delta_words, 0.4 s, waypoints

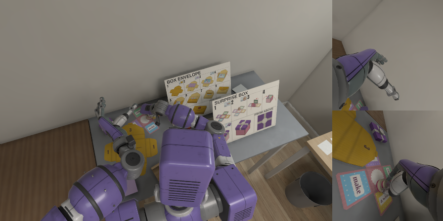R -105 1048 683, 10 94 33, -95 -1 30, 12, tips 15 29 124, 15 66 125, 7 45 63, -10 43 56. L -162 554 405, 19 3 98, 98 0 -19, 96, tips 15 12 123, 21 -106 124, 4 -106 125, -13 -107 122. Base. Camera 1080, 0 83 56, 100 0 0

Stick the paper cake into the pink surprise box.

R right 1 away 1 cw 4 close 12t501513496i502487497r500499500 L right 0 tipaway 0 B500500500
